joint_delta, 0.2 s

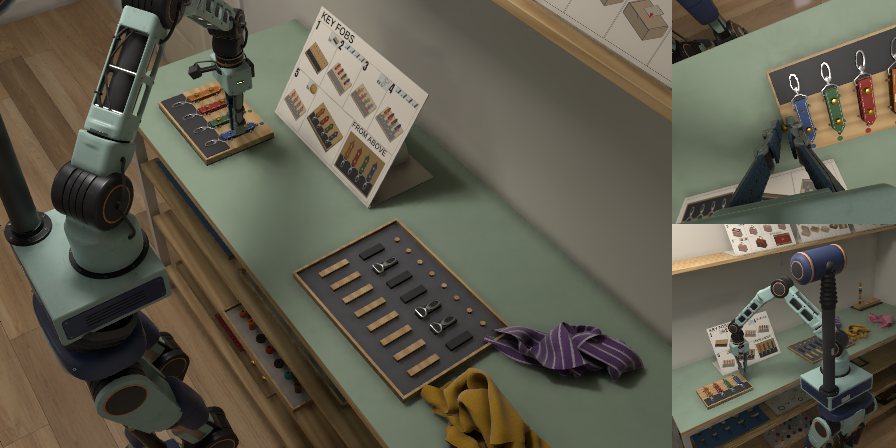R joints -28 40 9 94 -8 47 44, 463 304 935, -1 0 -100, 6 100 0, 12. Torso joints 405. Base. Camera -196 -1124 2211, 38 58 -72, 83 -55 0

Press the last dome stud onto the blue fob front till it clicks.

R475521508472495504500495 B500500500
